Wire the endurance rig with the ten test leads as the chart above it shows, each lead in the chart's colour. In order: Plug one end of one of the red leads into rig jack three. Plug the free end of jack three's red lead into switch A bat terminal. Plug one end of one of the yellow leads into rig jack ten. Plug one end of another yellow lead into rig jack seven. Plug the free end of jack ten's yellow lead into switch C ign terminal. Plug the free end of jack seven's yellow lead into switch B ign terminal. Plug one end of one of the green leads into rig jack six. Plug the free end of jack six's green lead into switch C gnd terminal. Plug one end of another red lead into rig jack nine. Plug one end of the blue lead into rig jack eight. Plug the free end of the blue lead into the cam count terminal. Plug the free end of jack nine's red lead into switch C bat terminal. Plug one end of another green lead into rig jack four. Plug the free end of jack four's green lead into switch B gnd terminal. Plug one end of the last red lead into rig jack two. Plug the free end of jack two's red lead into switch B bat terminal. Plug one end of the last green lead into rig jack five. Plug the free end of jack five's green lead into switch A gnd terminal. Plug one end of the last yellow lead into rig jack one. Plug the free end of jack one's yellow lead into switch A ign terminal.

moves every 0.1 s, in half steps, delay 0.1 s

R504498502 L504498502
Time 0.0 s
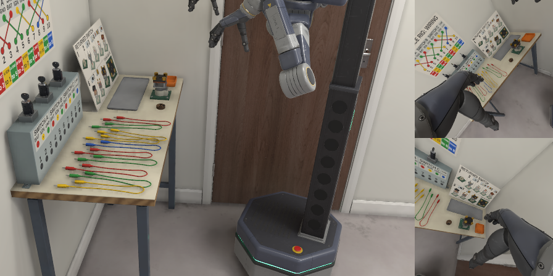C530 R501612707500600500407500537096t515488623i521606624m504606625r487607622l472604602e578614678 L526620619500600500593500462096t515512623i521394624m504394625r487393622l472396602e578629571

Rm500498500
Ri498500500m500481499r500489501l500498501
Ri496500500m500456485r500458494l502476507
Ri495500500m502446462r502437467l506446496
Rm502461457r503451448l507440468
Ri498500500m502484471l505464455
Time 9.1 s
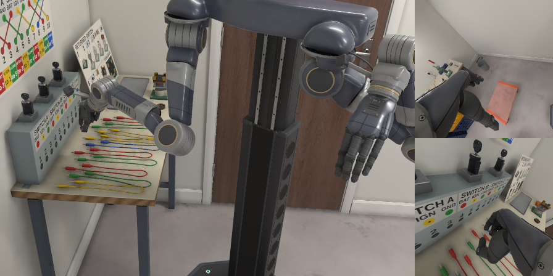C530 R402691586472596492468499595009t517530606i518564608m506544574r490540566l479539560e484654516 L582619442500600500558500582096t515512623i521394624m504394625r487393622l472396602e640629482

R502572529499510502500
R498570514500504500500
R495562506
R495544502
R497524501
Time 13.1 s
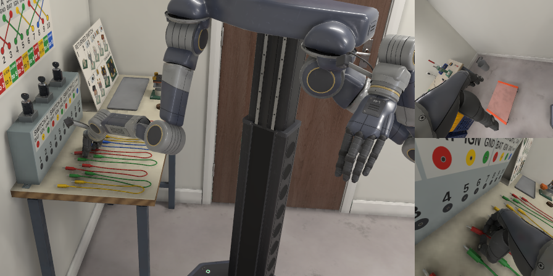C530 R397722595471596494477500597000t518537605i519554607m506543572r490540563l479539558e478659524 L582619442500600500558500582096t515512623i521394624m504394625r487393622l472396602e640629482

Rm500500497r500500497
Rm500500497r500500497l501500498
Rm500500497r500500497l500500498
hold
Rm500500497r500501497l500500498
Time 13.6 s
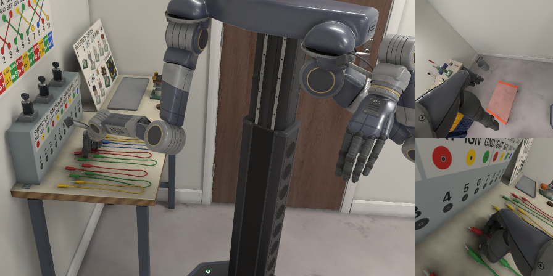C530 R397722595471595493477500597000t518537605i519553607m506543567r490540559l479540554e478659524 L582619442500600500558500582096t515512623i521394624m504394625r487393622l472396602e640629482

hold
Rm500500497l500501498
hold
Rm500501498r499501499
R501506498498502499500
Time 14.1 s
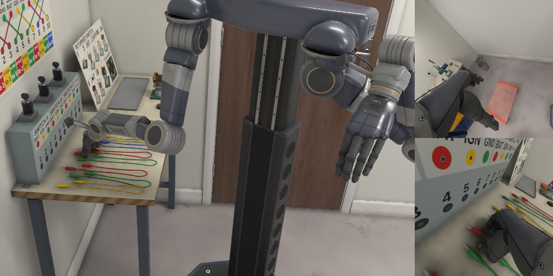C530 R397722595471595493477500597000t518537605i519553606m507544564r490541557l478541552e478659524 L582619442500600500558500582096t515512623i521394624m504394625r487393622l472396602e640629482

R501494498500504500500
R500478496499506502500r500502499l500501499
R497460483499512506500t501504499i501496498
R492456464498516508500t500502500i500498500r500501500
R485468441498516508500m500500502r500499502l501499501
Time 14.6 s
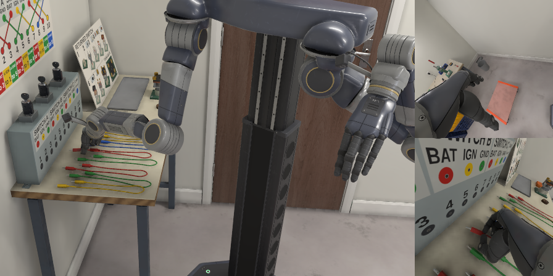C530 R396715590467594495486500599000t517537606i519554608m506545563r490543556l478542551e477654517 L581619442500600500558500582096t515512623i521394624m504394625r487393622l472396602e640629482

R480484434498516508500l501499502
R476494443498516508500i501497498m500500502r500499502
R476498461500516509500m500500502
R480498482501514507500
R488500497499512506500
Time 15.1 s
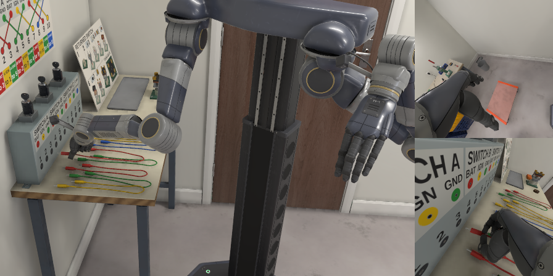C530 R390713577459591501501500600000t517537606i519554608m507544566r490542558l479541553e476647510 L581619442500600500558500582096t515512623i521394624m504394625r487393622l472396602e640629482

R494500504
R498500504
hold
hold
hold
R495500506
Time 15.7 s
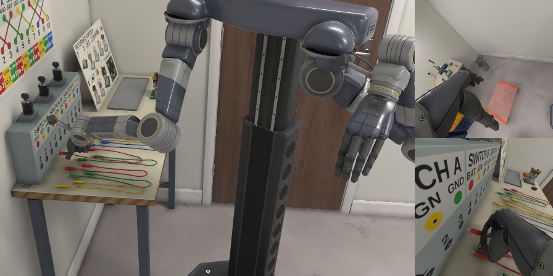C530 R389713577458591501503500600000t517537606i519554608m507544566r490542558l479541553e475647511 L582619442500600500558500582096t515512623i521394624m504394625r487393622l472396602e640629482

R489500510
R488500508
R488500503
R488500501
R490498502
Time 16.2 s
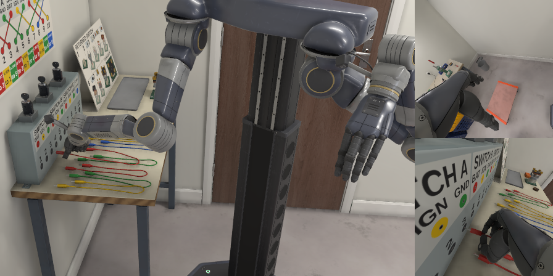C530 R386713578458591501503500600000t517537606i519554608m507544566r490542558l479541553e472647512 L581619442500600500558500582096t515512623i521394624m504394625r487393622l472396602e640629482

R491496500
R493494497
R494492495t501503498i500496498r500500501l500500501
R494492495t501504498m500500499
R494494495t501505498i501495497m500500498r500501499l500500499
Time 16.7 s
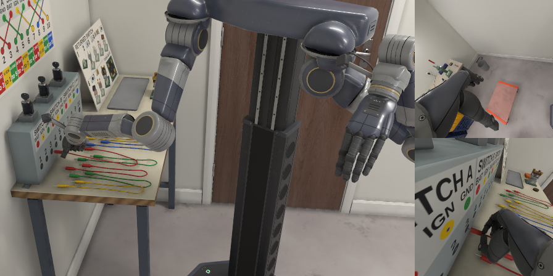C530 R385711577458591501504500600000t517537606i519554608m507544566r490542559l478541554e472647512 L582619442500600500558500582096t515512623i521394624m504394625r487393622l472396602e640629482

R495496498i501494497r500501498
Rt501506498m500500498r500501498l500501498
Ri501493496r500500498
Rm500501499
Rt502507496i502492495
R490500498t502510495i502489494
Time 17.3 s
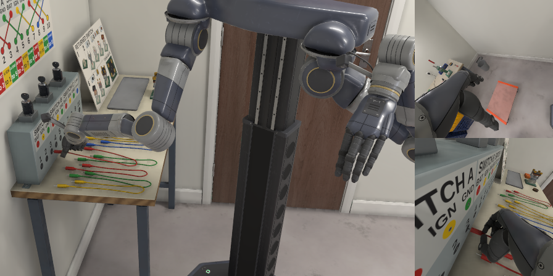C530 R385711577458591501504500600000t517538606i519554608m507545563r490543556l478542551e472647512 L582619442500600500558500582096t515512623i521394624m504394625r487393622l472396602e640629482

R484500497i503489493
R481500498i501488493
R479498497
R477498496
R474498495
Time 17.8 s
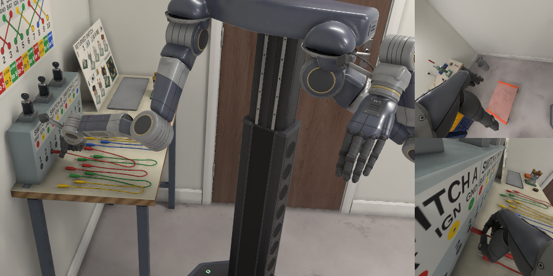C530 R384711577459591502504500600000t517538606i519554608m507545563r490543556l478542551e470647512 L582620442500600500558500582096t515512623i521394624m504394625r487393622l472396602e640629482

R477498496
R482498496
R493498497
R501498498e508494493
R503500499
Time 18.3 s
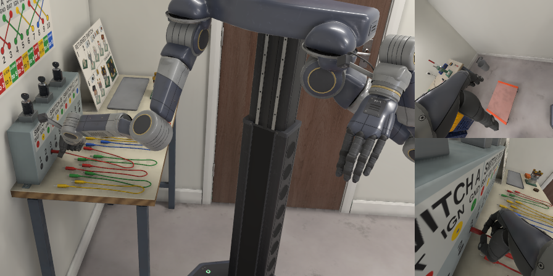C530 R383711577458591502504500600000t518538606i519554608m507545563r490543556l478542551e470646512 L582619442500600500558500582096t515512623i521394624m504394625r487393622l472396602e640629482

R503500499t501511494
hold
hold
Rt501509495i501490494
R500500500t500503497i500497496m500499504r500499502l500499501
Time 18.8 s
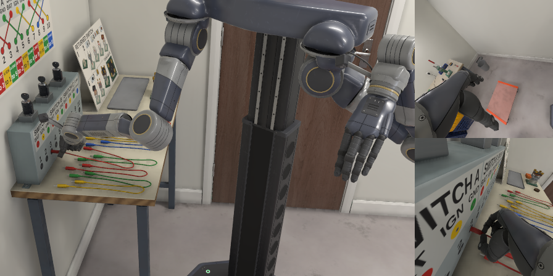C530 R383711576458591501503500600000t518539606i520554609m507545563r490543556l478542551e470646512 L581619442500600500558500582096t515512623i521394624m504394625r487393622l472396602e640629482

Rt499496501i498504499m500498507r500498505l500499504
R497500501500500500500t499493502i498507499m500500506r500498509l501498505
R501500503t499493502i498507500m500500506
Rt500496500m500500505l500500502
Rt500499499i499501500r500500502l500500502
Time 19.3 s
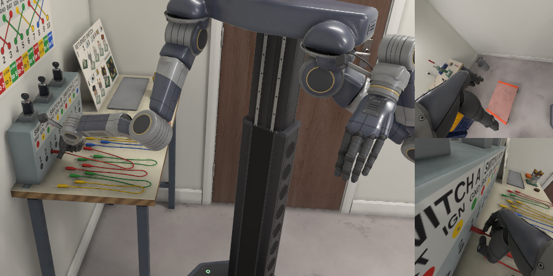C530 R383711576458591501504500600006t517532607i518561608m507544572r490540565l479540556e470646512 L581619442500600500558500582096t515512623i521394624m504394625r487393622l472396602e640629482

Rt500501499
hold
R502500501l500500501
R506498501
R512496503
R517488501l501499501
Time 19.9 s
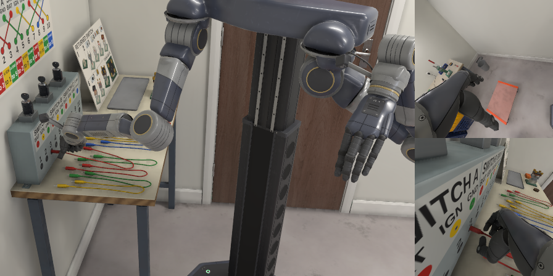C530 R384711576458591501503500600005t518532606i518562608m507544574r490540566l478540559e471646511 L581619442500600500558500582096t515512623i521394624m504394625r487393622l472396602e640629482

R523476502
R522478501
R511488501
hold
hold
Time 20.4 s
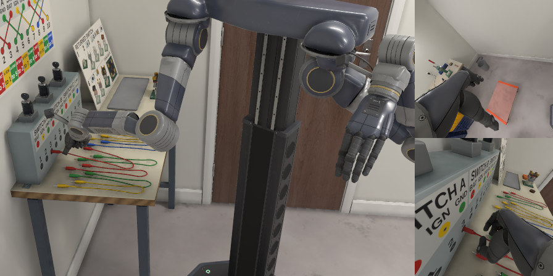C530 R388707576458591501503500600005t518533606i518562608m507544574r490540566l479539560e475645509 L582619442500600500558500582096t515512623i521394624m504394625r487393622l472396602e640629482

hold
hold
R518492513500504500500t500499500i500501500
R535486529498510499500
R541494554499516497500t500499500e489496499
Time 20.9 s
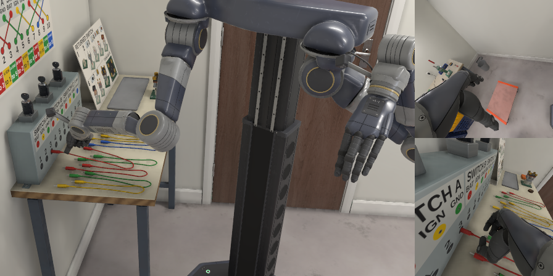C530 R392705579458591502507500600006t517532606i518563608m507544574r490540566l479539560e476644508 L581619442500600500558500582096t515512623i521394624m504394625r487393622l472396602e640629482

R541506578500520496500e472502509
R541512589500520496500
R538518586499522497500
R527534561499522497500
R515546535500520496500
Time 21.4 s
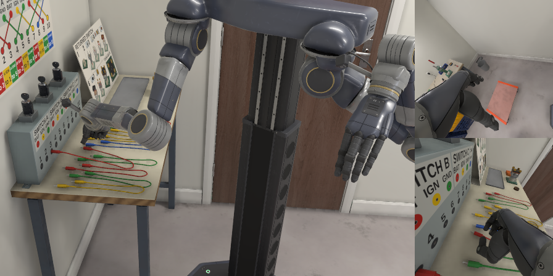C530 R402710599463592510526501596007t517532606i518563608m507544574r490540566l479539560e468647513 L581619443500600500558500582096t515512623i521394624m504394625r487393622l472396602e640629482

R506538516500520496500
R502524505499520497500
R500512500499514497500
hold
R501500503500500500500
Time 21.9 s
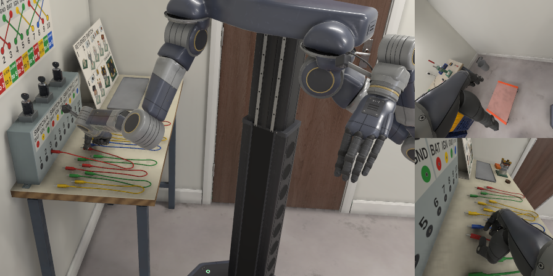C530 R402716601467593514540500592007t517532606i518563608m507544574r490540566l479539560e464648517 L581619442500600500558500582096t515512623i521394624m504394625r487393622l472396602e640629482

hold
R502500501
R503510499
R503522497500502500500
R503526497e499504506
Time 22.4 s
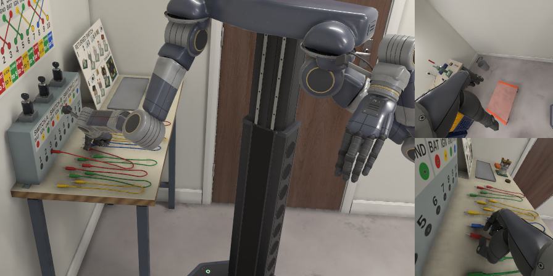C530 R403719601467593514540500592007t517532606i518563608m507544574r490540566l479539560e465649517 L581619442500600500558500582096t515512623i521394624m504394625r487393622l472396602e640629482

R502524501500502500500
R501520503
R501512503
R500508500
R500508500498502499500
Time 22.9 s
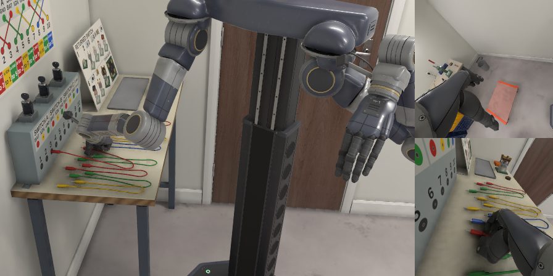C530 R403722601467593515540500591006t518532606i518563607m507544574r490540566l479539560e465650519 L582620442500600500558500582096t515512623i521394624m504394625r487393622l472396602e640629482

hold
hold
Rt499499502
Rt499504501i500496501
hold
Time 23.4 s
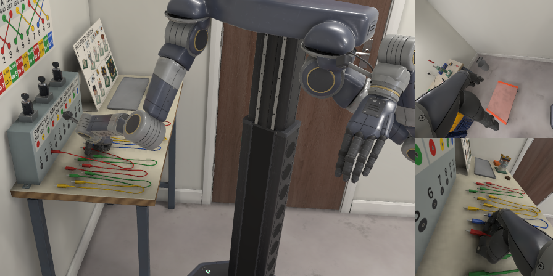C530 R403722601467593515541500591006t518532606i518562608m507544574r490540566l479539560e464650519 L582620442500600500558500582096t515512623i521394624m504394625r487393622l472396602e640629482

Ri500495500
Rt500502500i501495500 L498498504
Ri501495500
Rt500498500i501495500
R499508502t499497500i500496500
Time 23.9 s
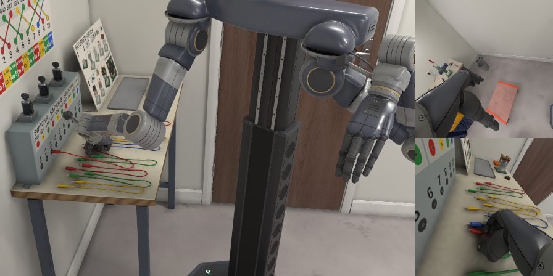C530 R403722601467593515541500591000t518536606i519555607m507544574r490540566l479539560e464650519 L582620442500600500558500582096t515512623i521394624m504394625r487393622l472396602e640629482

Rt499497501i500496501
Ri500496500
Ri500496500
Ri500500501
Rt500502500i501498499m500500499r500500499
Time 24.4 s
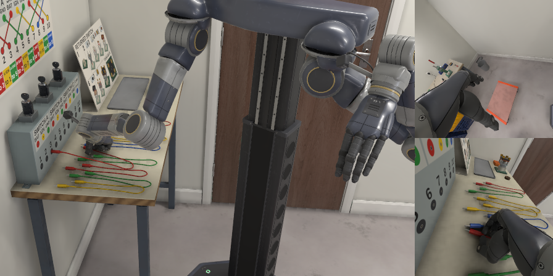C530 R404722601467593515541500591000t518534606i519552608m507544574r490540566l479539560e464650519 L582620442500600500558500582096t515512623i521394624m504394625r487393622l472396602e640629482

Rt500505499i501496498m500500497r500500497l500500498
Rt500506498i501495497l501500497
Rt500506498i501494497m500500497r500500497
Rm500500497r500500497l501500497
Rm500500497r500500497
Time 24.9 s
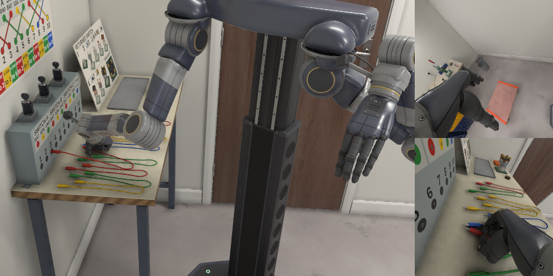C530 R403722601467593515541500591000t518536605i521551607m507544570r491540562l480539556e464650519 L582620442500600500558500582096t515512623i521394624m504394625r487393622l472396602e640629482

hold
Rm500500497r500500497l500500498
hold
R497498501m500500497r500501497l500501498
R499484502
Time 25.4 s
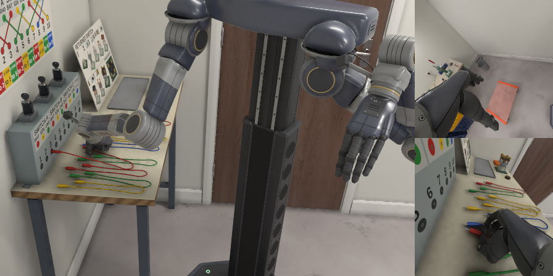C530 R403722601467593515541500591000t518536606i521551607m507544566r491540558l479539553e464650519 L582620442500600500558500582096t515512623i521394624m504394625r487393622l472396602e640629482

R497462492500496500500m500500497l500501499
R494444475499488502500t500503499i499496498m500501498r499501499l500501499
R490440454499486502500i499497499m500501500r499502500l500501500e521472459
R484448433502484501500m500500502r499501501e528470458
R481456421502484501500i500496498l500500501
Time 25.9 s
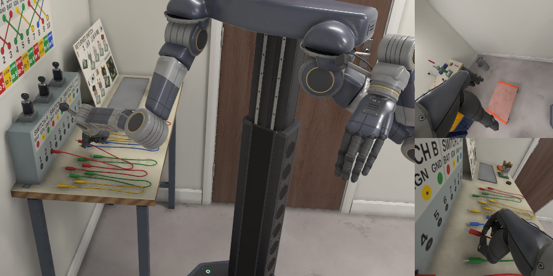C530 R401709591465593512532500595000t517535606i519551608m507545564r490542558l479541552e469644510 L582619442500600500558500582096t515512623i521394624m504394625r487393622l472396602e640629482

R478458419499486502500t501505498i501495497
R478460419499486502500i501496497
R479460420499484502500t501504499i501497498e533476471
R478460418499484502500t500504499m500500501e530474474
R478460418502484501500r500500501l500500501e528476478
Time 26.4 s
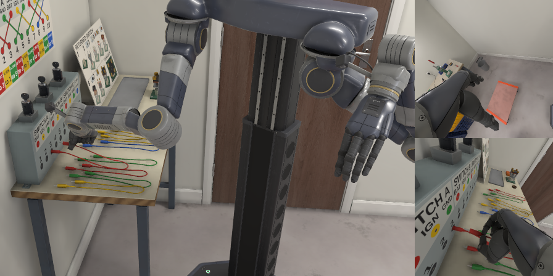C530 R395697567462592506518501598000t518535607i520551608m507544565r490542558l478541553e479637502 L582619442500600500558500582096t515512623i521394624m504394625r487393622l472396602e640629482

R477464426502484501500m500500501
R476472443499484502500
R476482465499486502500
R482494487500488500500
R488500501500492500500
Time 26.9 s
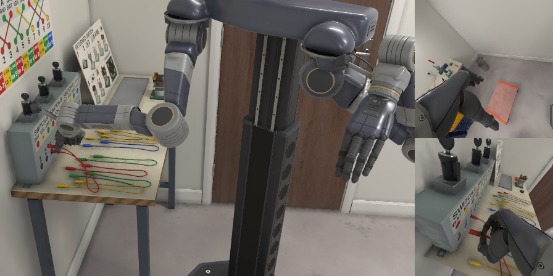C530 R389691553461592502504500600000t517535607i520551608m507544566r490542559l478541554e482635500 L582619442500600500558500582096t515512623i521394624m504394625r487393622l472396602e640629482

R494500504
hold
hold
hold
hold
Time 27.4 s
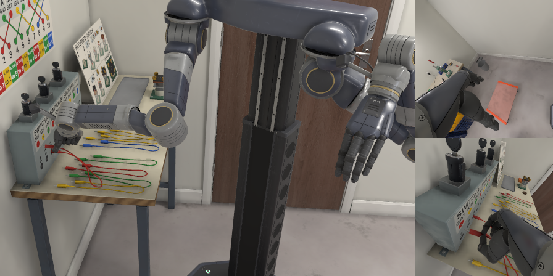C530 R389691553461592501503500600000t517535607i520551608m507544566r490542559l478541554e482635500 L582619442500600500558500582096t515512623i521394624m504394625r487393622l472396602e640629482

hold
hold
hold
hold
hold
